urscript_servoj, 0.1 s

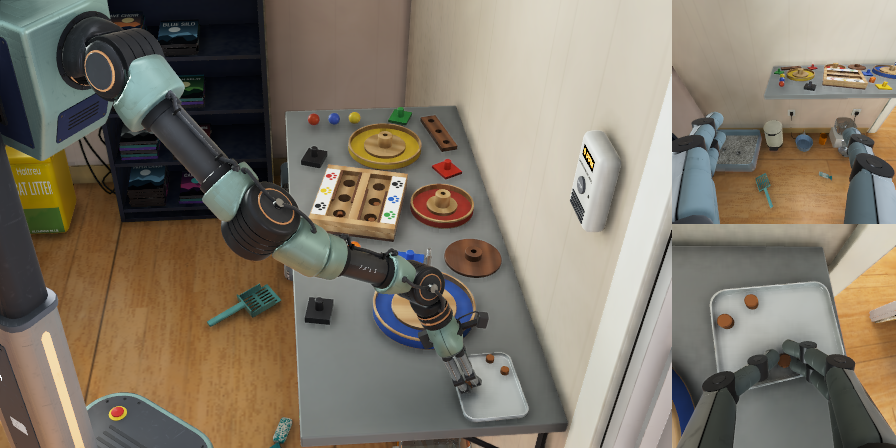R joints -13 55 50 42 -38 127, 274 -795 25, 11 -47 -88, -83 -52 17, 6, tips 0 -14 145, 12 6 146, -12 13 147. L joints -8 44 85 119 -52 -4, 516 334 198, 61 -72 -34, -78 -62 -8, 126, tips 0 75 145, 12 -74 147, -12 -74 147. Torso joints 883. Base. Camera -709 -1155 1213, 65 43 -63, 56 -83 0
servoj([-0.2218, 0.9591, 0.8690, 0.7298, -0.6629, 2.2091]) # right
rq_move(242) # right
set_thumb([0.000, -0.014, 0.145]) # right
set_index([0.012, 0.006, 0.146]) # right
set_middle([-0.012, 0.013, 0.147]) # right
servoj([-0.1310, 0.7719, 1.4750, 2.0705, -0.9113, -0.0732]) # left
rq_move(0) # left
set_thumb([0.000, 0.075, 0.145]) # left
set_index([0.012, -0.074, 0.147]) # left
set_middle([-0.012, -0.074, 0.147]) # left
set_torso([0.883])
set_base([0.000, 0.000, 0.0000])

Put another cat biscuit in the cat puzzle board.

rq_move(255) # right
set_thumb([0.000, -0.011, 0.144]) # right
set_index([0.012, 0.007, 0.146]) # right
set_middle([-0.012, 0.010, 0.146]) # right
set_base([0.000, 0.000, 0.0001])
